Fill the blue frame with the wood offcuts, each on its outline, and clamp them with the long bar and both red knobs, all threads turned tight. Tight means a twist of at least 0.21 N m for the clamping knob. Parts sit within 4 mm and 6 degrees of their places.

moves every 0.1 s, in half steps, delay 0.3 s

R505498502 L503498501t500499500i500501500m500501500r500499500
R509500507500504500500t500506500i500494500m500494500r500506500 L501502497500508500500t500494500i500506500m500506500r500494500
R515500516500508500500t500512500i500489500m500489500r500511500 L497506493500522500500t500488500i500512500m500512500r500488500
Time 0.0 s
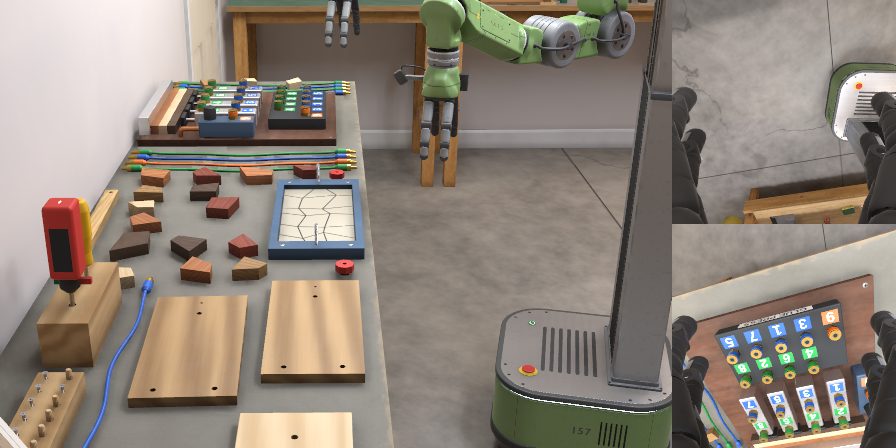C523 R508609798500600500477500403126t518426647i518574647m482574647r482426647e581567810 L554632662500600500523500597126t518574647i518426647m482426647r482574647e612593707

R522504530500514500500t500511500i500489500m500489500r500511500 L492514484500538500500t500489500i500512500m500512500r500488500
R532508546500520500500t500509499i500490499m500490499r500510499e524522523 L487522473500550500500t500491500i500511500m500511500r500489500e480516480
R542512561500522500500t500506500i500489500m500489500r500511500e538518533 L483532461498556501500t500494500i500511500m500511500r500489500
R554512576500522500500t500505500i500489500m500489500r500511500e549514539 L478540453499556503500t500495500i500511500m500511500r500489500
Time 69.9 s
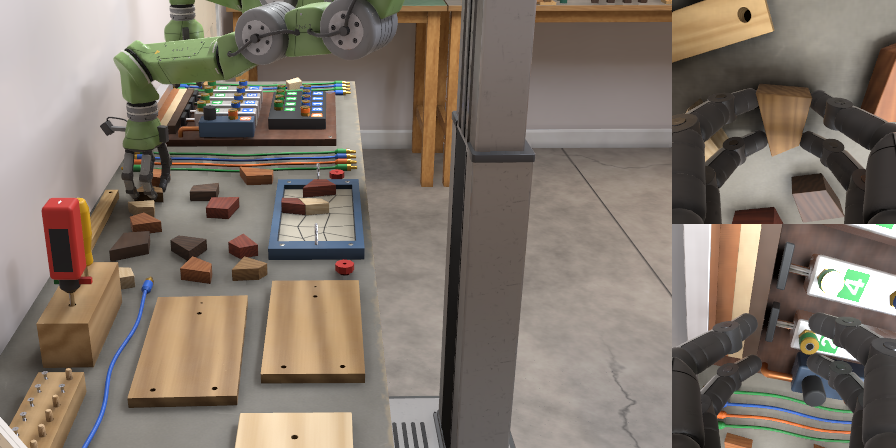C523 R413634787500600500596500527038t519473647i518527646m482527646r482473646e478573745 L410659673500600500526500597035t518525647i518474647m482480645r482520645e477575640

L509456496500518500500e509498496
Re496498501 L521456494500536500500e519498493
L554466486500554500500
L590478477500568500500
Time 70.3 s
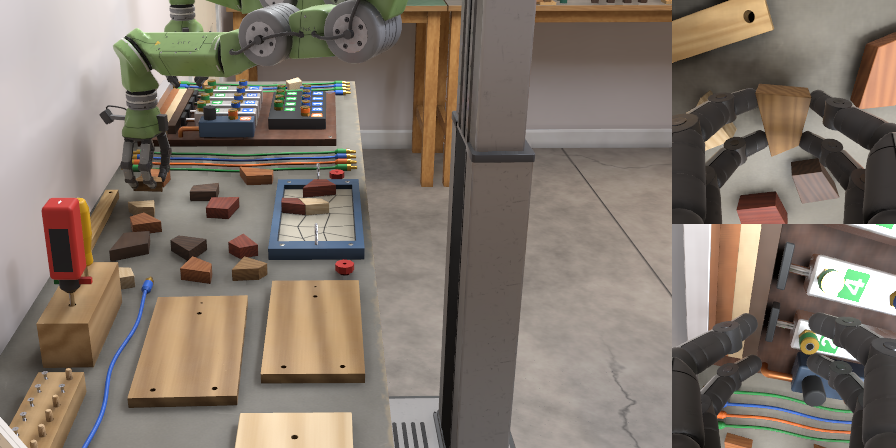C523 R413634788500600500596500527038t519473647i518527646m482527646r482473646e478573745 L411651673500600500535500594035t518525647i518474647m482480645r482520645e479575639

L610490473499574498500
L612496474499576498500
L612500474499576498500
L612502474499576498500
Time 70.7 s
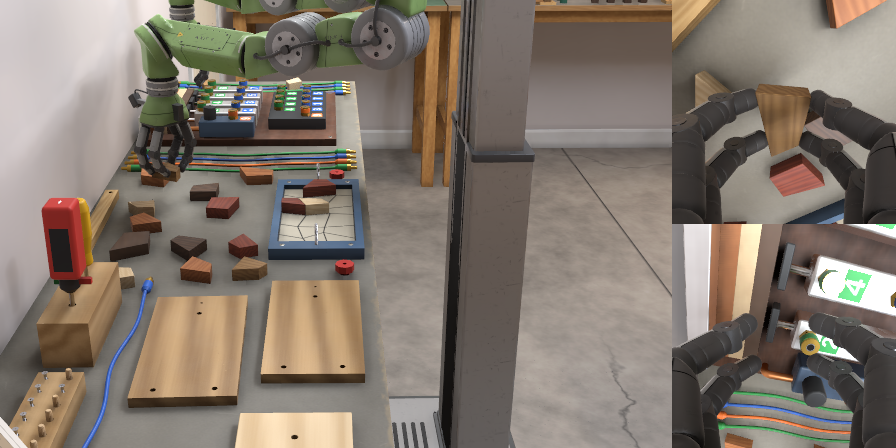C523 R413633787500600500596500527038t519473647i518527646m482527646r482473646e478573745 L429646668499600500576501565035t518525647i518474647m482480645r482520645e496580632

L610502473499574498500e586522457
L610502473499574496500e585520453
L612502473497574497500
L612502474499576498500
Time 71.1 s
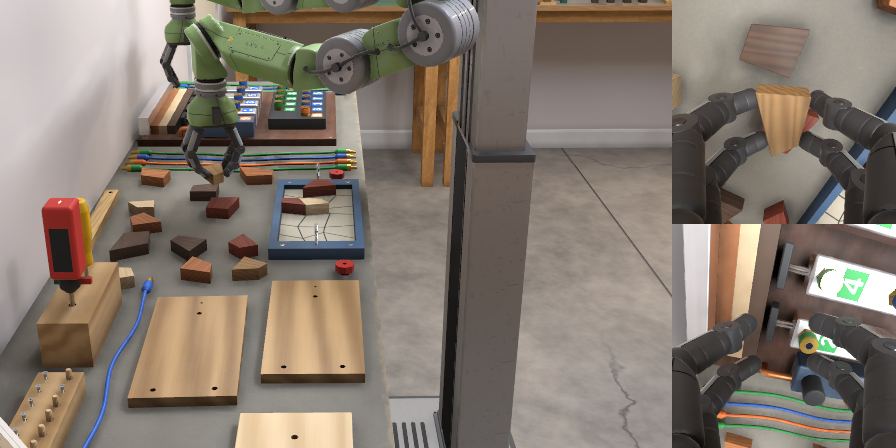C523 R413633788500600500596500527038t519473647i518527646m482527646r482473646e478573745 L450646664499600501598501521035t518525647i518474647m482480645r482520645e517585622

L612502474499576498500
L612502474499576498500
L608502474499576498500
L603502474499574498500
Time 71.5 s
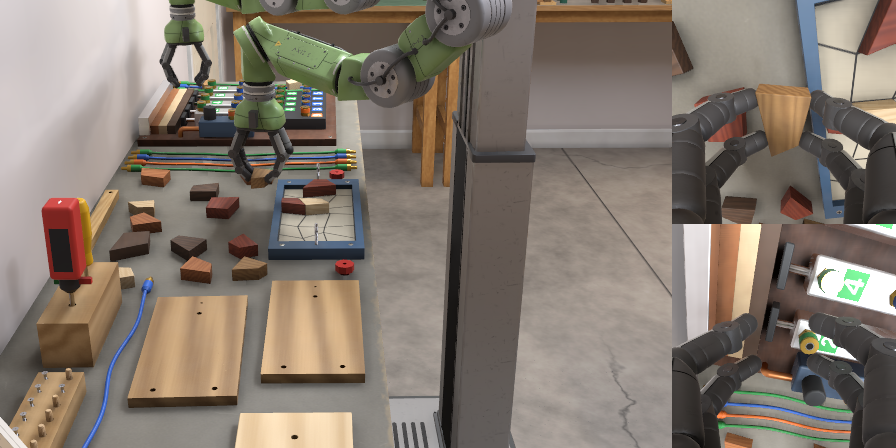C523 R413633787500600500596500527038t519473647i518527646m482527646r482473646e477573745 L474646658499600500594501466035t518525647i518474647m482480645r482520645e535586610

L594504477499574498500
R501498497 L582506480499576496500
L566506483499576496500
L551508487499572498500
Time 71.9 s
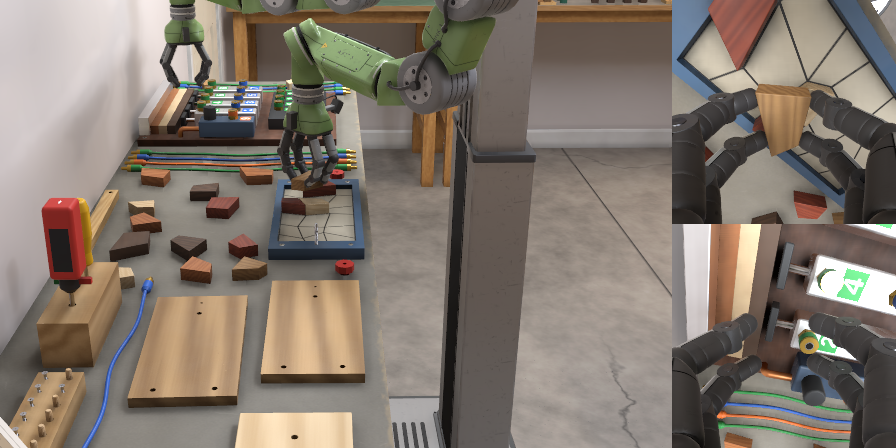C523 R413633787500600500596500527038t519473647i518527646m482527646r482473646e477573745 L495646653499600500562501421035t518525647i518474647m482480645r482520645e546586594

L531512492499556498500
L518512495499538498500
L508506499500520500500
L504502499500506500500
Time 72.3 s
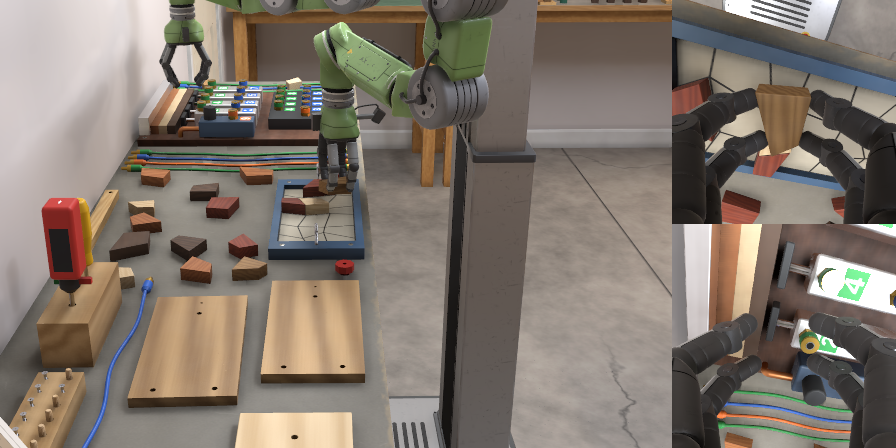C523 R413633787500600500596500527038t519473647i518527646m482527646r482473646e477573745 L506648651499600500515500401035t518525647i518474647m482480645r482520645e547588586

L502500499
hold
L502500499
L502506499499498498500
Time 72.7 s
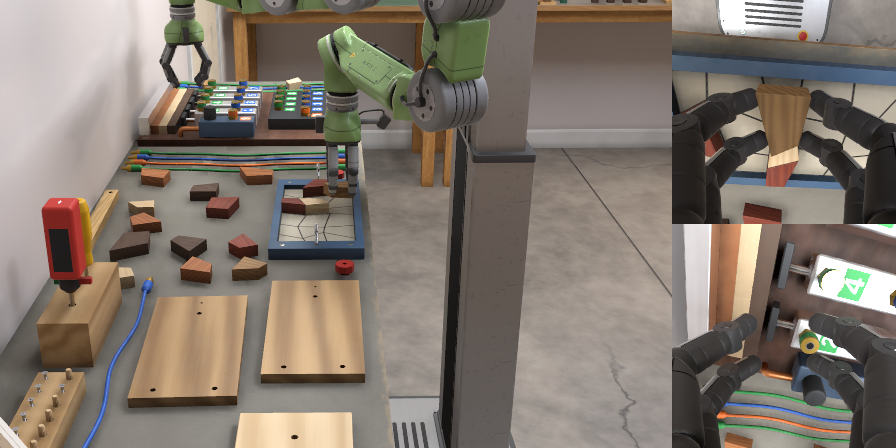C523 R413633787500600500596500527038t519473647i518527646m482527646r482473646e477573745 L507649651500600500506500400035t518525647i518474647m482480645r482520645e547589585

Re500498500 L502512499499496498500e501514508
L500514500
L502516499
L500514500
L499512498
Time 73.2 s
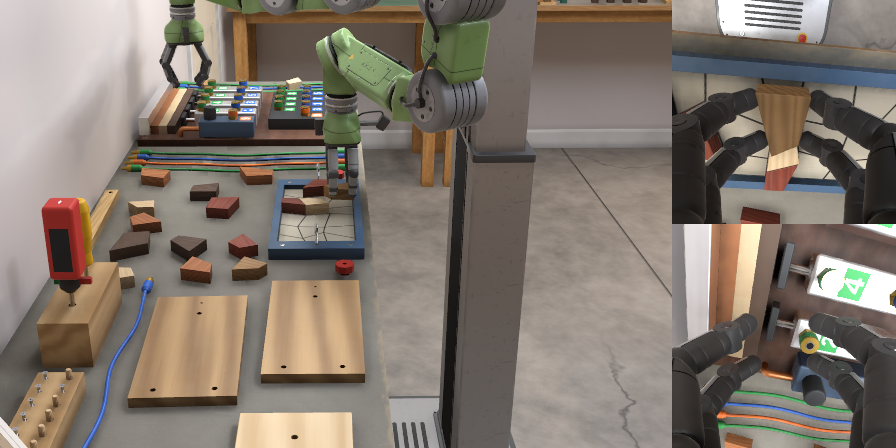C523 R413634787500600500596500527038t519473647i518527646m482527646r482473646e477573745 L507651651501600499508499400035t518525647i518474647m482480645r482520645e547591586

L499512498
L502512499
L504510499502500499500
L503508497
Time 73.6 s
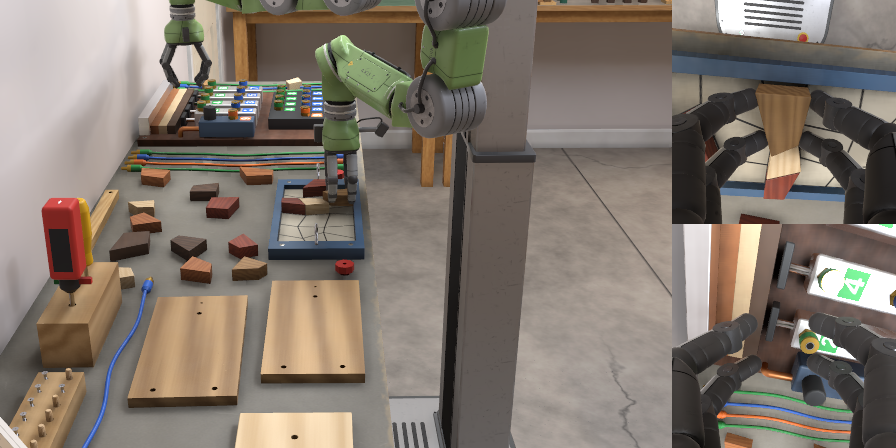C523 R413633787500600500596500527038t519473647i518527646m482527646r482473646e477573745 L506654651501600499508499400035t518525647i518474647m482480645r482520645e547592586

L503508497
L504510499
L502506499
hold
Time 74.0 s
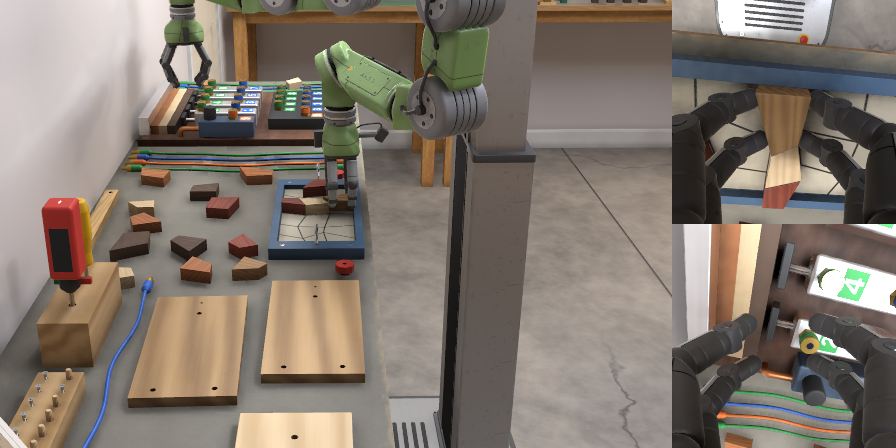C523 R413633787500600500596500527038t519473647i518527646m482527646r482473646e477573745 L506656651501600500508500400035t518525647i518474647m482480645r482520645e548592586

Le499534503
hold
Le498528501
hold
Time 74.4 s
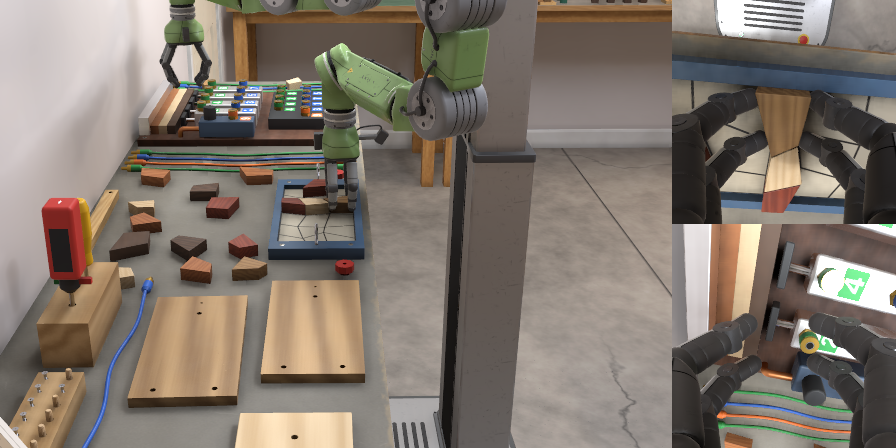C523 R413633787500600500596500527038t519473647i518527646m482527646r482473646e477573745 L506657651502600500508500400035t518525646i518474647m482480645r482520645e547593586

hold
Lt500495499i500508498m500503500r500498500
Lt500498500i500503500m500501500r500499500
Lt500501500i500499500m500499500r500501500
Lt500501500i500499500r500501500
Lt500502500i500498500m500498500r500502500
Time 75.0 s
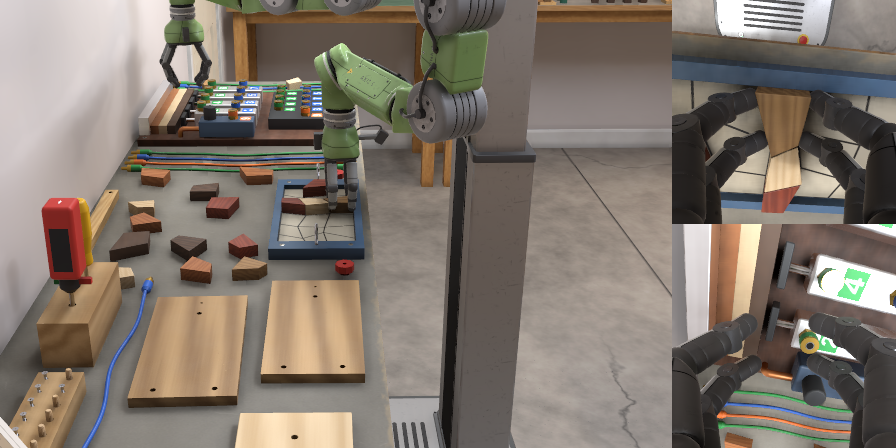C523 R413633787500600500596500527038t519473647i518527646m482527646r482473646e477573745 L506657651502600500508499400035t519525646i518474647m482480645r482520646e547594586

Lt500503500i500498500m500497500r500503500
Lt500507500i500495499m500493500r500508500
Lt500509501m500492501r500509501
Lt500510501i500497500m500493501
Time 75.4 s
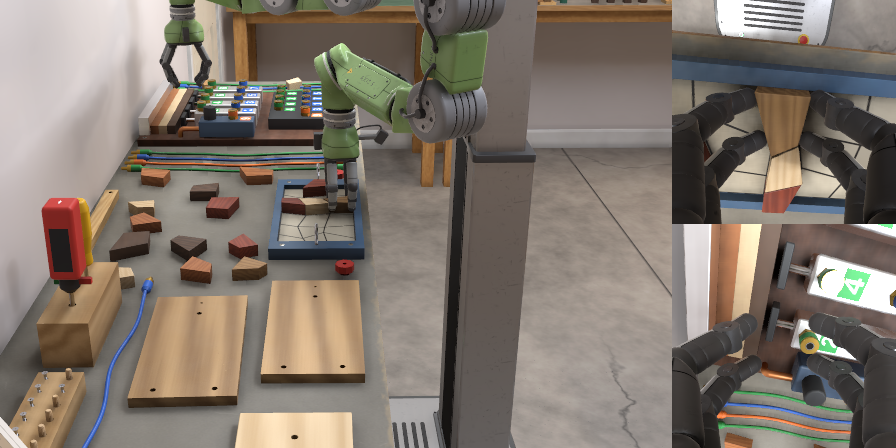C523 R413633787500600500596500527038t519473647i518527646m482527646r482473646e477573745 L506657651502600500508500400039t519526646i518471647m482478646r482522646e547594586

Lt500508501i500499500m500495501r500505501
Lt500507501
L503494497m500498500
L503486497
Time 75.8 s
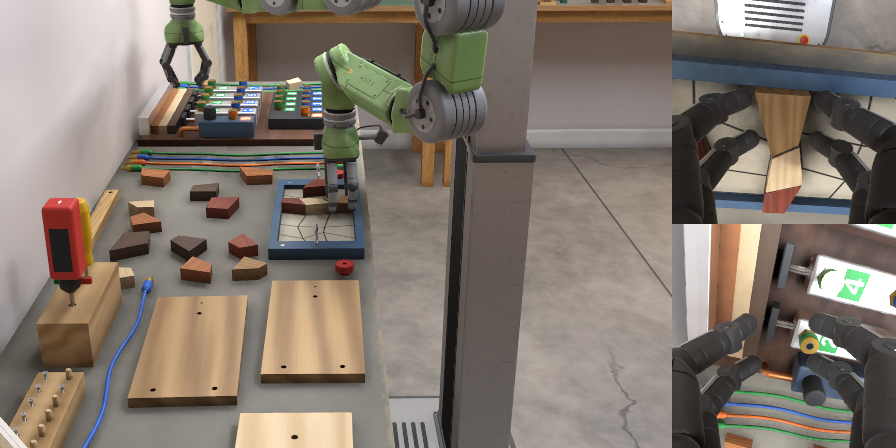C523 R413633787500600500596500527038t519473647i518527646m482527646r482473646e477573745 L506657651501600500508500400050t519533646i518467647m482470646r482531647e547594586

L501470497t500498500
L499462498t500495500
L483472496500508500500e505502518
Re500500500 L461486493500516500500e506516534
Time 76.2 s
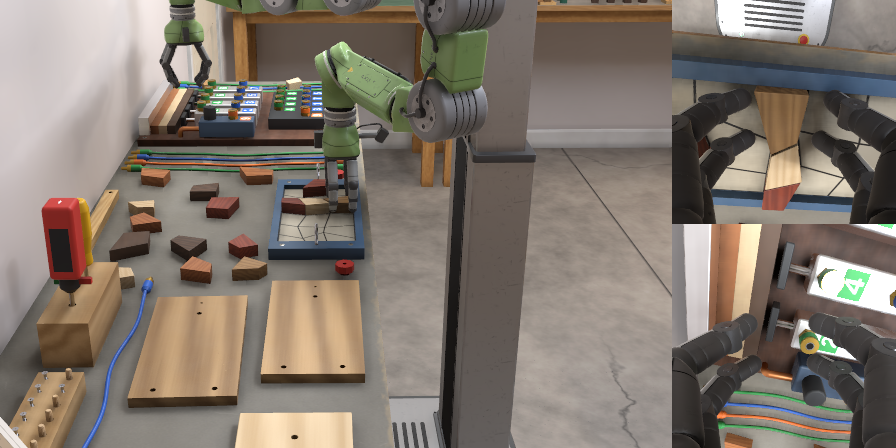C523 R413633787500600500596500527038t519473647i518527646m482527646r482473646e477573745 L506654651501600500508500400054t519537647i518467647m482468647r482532647e548592586

L428494491500524500500
L404498485498530501500
L393498483498532501500
L391498484501532502500
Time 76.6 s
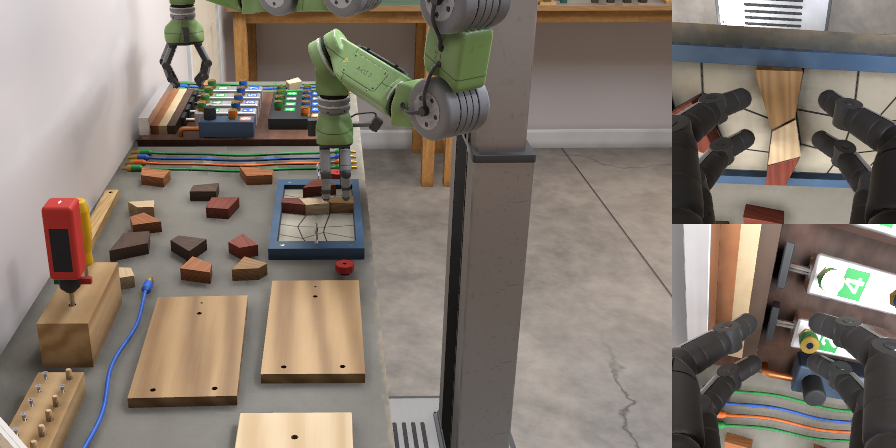C523 R413633787500600500596500527038t519473647i518527646m482527646r482473646e477573745 L500650650502600500500500400050t519533647i518467647m482468647r482532647e549595593

L391500484501532502500
L393500483499534503500
L393500483499534503500
L393500483499532503500
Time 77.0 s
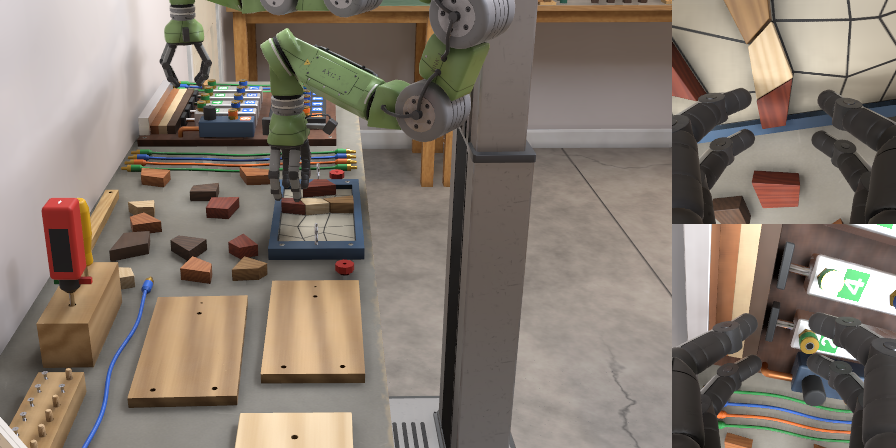C523 R413633787500600500596500527038t519473647i518527646m482527646r482473646e477573745 L477650647502600500477501403049t519533647i518467647m482468647r482532647e539600608

L391498484499532503500
L391498484501532504500
L391498484501532504500
L394498485499532503500
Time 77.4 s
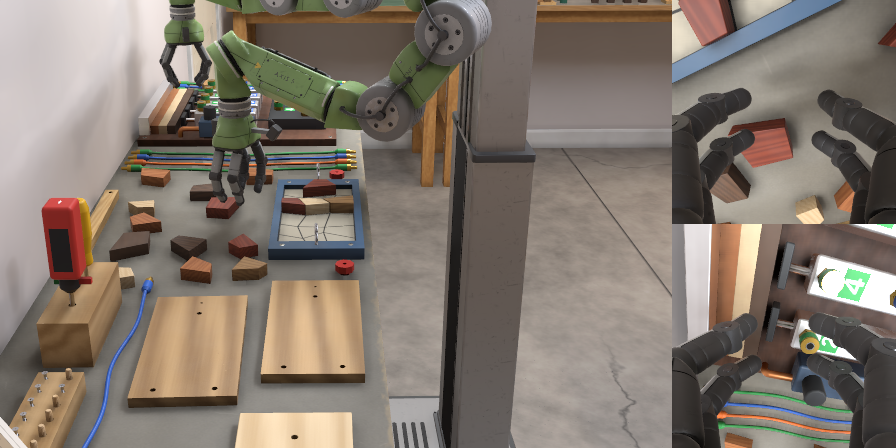C523 R413633787500600500596500527038t519473647i518527646m482527646r482473646e478573745 L450650643502600500451501413049t519533647i518467647m482468647r482532647e520601617

L401498486499534503500
L410498487501534504500
L425498488501532504500
L441498490499530503500
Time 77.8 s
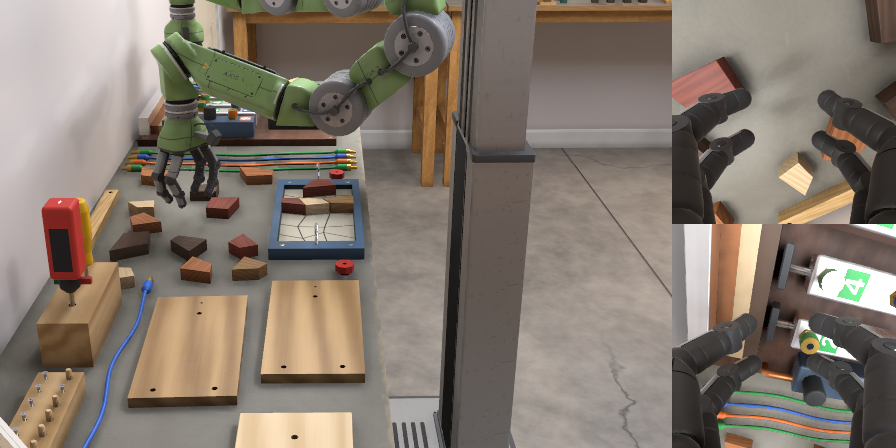C523 R413633787500600500596500527038t519473647i518527646m482527646r482473646e478573745 L430650640502600500433501425049t519533647i518467647m482468647r482532647e500599621

L460500496499524503500
L478498498501518502500
L490498497
hold
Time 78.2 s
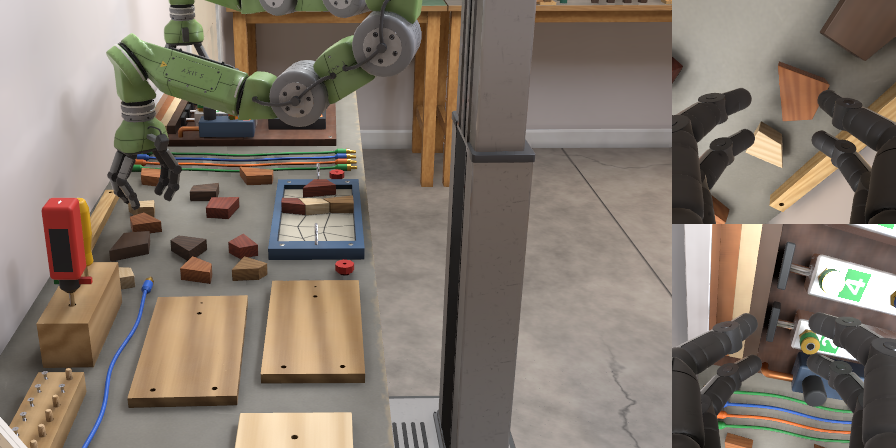C523 R412634787500600500596500527038t519473647i518527646m482527646r482473646e478573745 L413650638501600500417501444049t519533647i518467647m482468647r482532647e488596622

hold
L502500499501500502500
hold
hold
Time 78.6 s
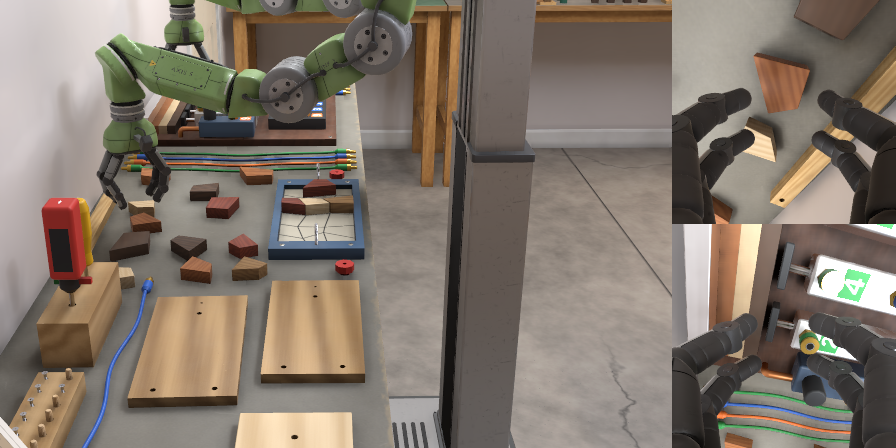C523 R413633787500600500596500527038t519473647i518527646m482527646r482473646e478573745 L412650638501600500415501448049t519533647i518467647m482468647r482532647e487595622

L503510501t500501500i500499500m500498500r500502500
L505526502
L504534500
L502536499i500499500
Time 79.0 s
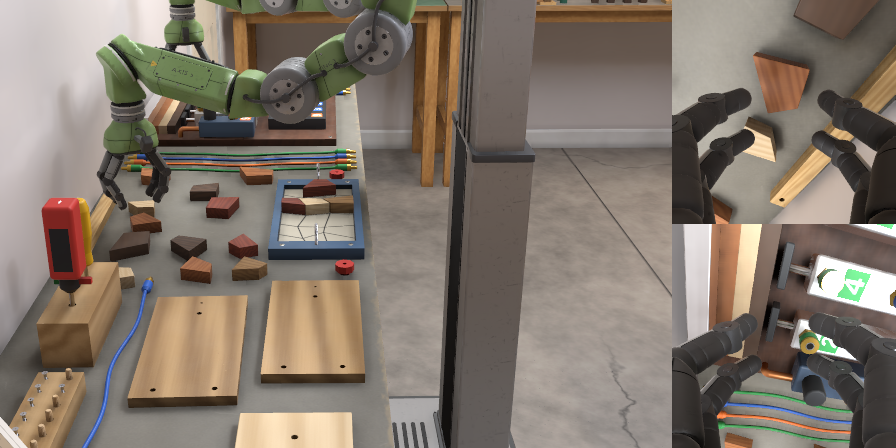C523 R413634787500600500596500527038t519473647i518527646m482527646r482473646e478573745 L411650638500600500415500448049t519533647i518467647m482468647r482532647e487596622

L501530497
L504522499
hold
L502500499
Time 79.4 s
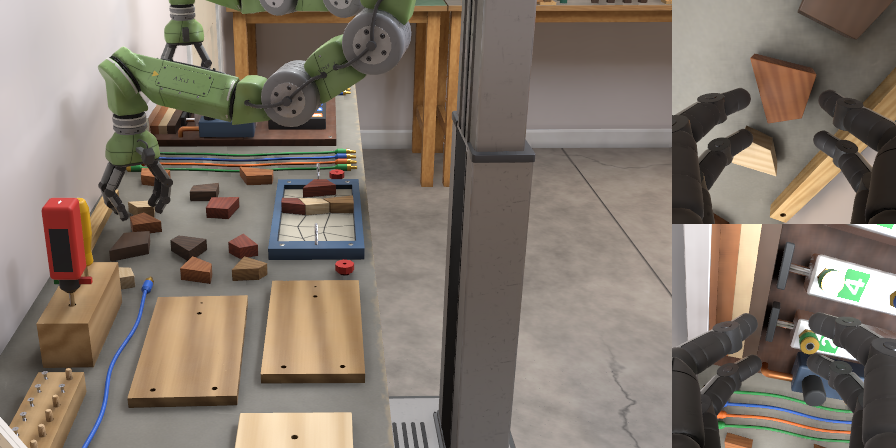C523 R413633787500600500596500527038t519473647i518527646m482527646r482473646e478573745 L412658638500600500415500448051t519534647i518466647m482466647r482534647e487598622

hold
hold
Lt500494500i500505500m500505500r500495500
hold
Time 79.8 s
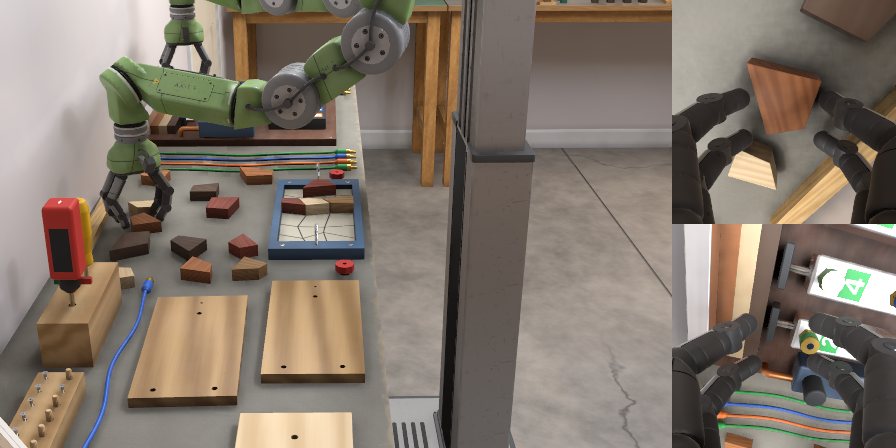C523 R413633787500600500596500527038t519473647i518527646m482527646r482473646e478573745 L412660638500600500415500448051t519534647i518466647m482466647r482534647e488598622

Lt500494500i500505500m500505500r500495500
Lt500496500i500505500m500505500r500495500
Lt500498499i500502499m500502499r500497499
Lt500495498i500507498m500506498r500493498
L501494497i500506499m500504499r500495499
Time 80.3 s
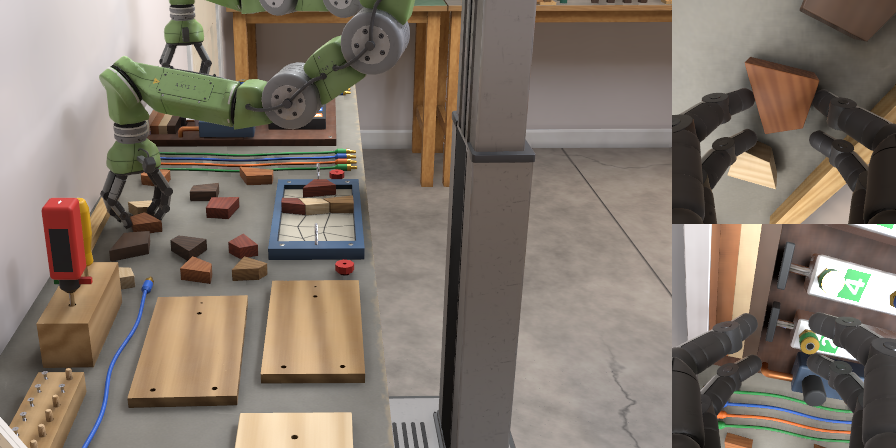C523 R413634787500600500596500527038t519473647i518527646m482527646r482473646e478573745 L412660638500600500415500448041t519528647i518471647m482471647r482529647e488598622

L501488497t500495499i500507499m500504499
L504476499m500502500r500498500
L504466499
L506460500500498500500m500501500
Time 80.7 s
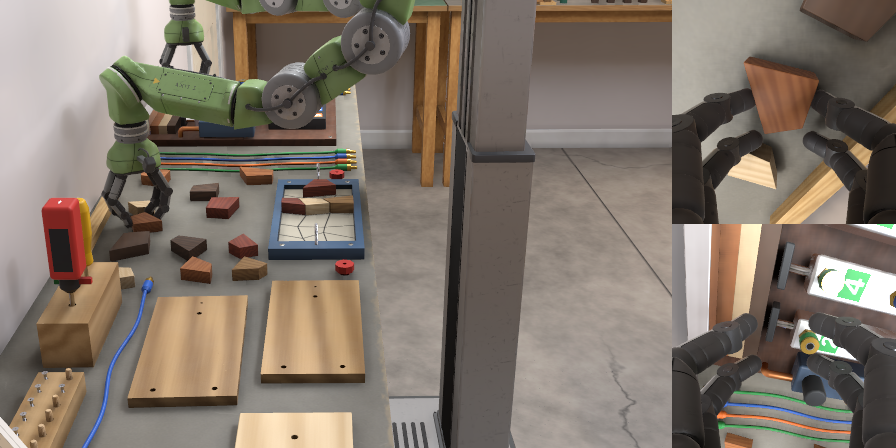C523 R413633787500600500596500527038t519473647i518527646m482527646r482473646e478573745 L412659638500600500415500448039t519526646i518471646m482476645r482523645e488598622

L512458504500490500500t500495499m500501500
L536462516500482500500
L571472535499478498500i500508498m500501500r500499499
L593484548499474498500t500494499i500509498m500502500r500498499
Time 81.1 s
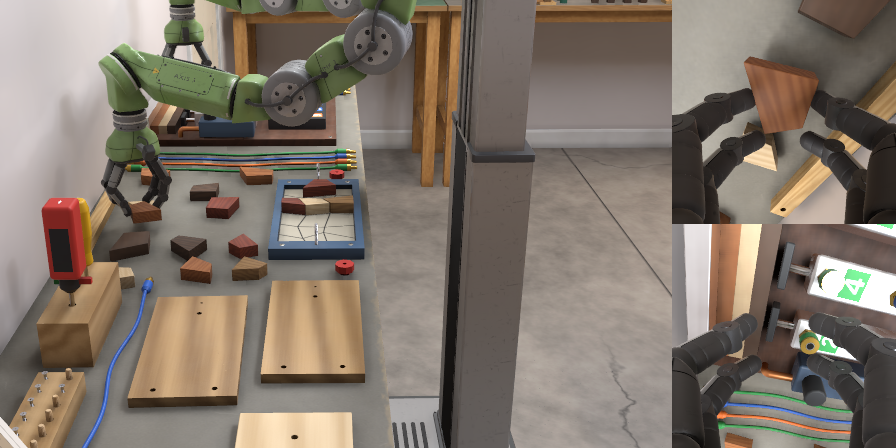C523 R413634787500600500596500527038t519473647i518527646m482527646r482473646e478573745 L413651639500600500417500445039t519526646i518472646m482478645r482522645e488596622

L601494552500472500500t500493499i500510498m500503500r500497499
L603500553502472499500
L603502553501474497500
L602502553501474497500t500494498i500508498m500499500r500501500
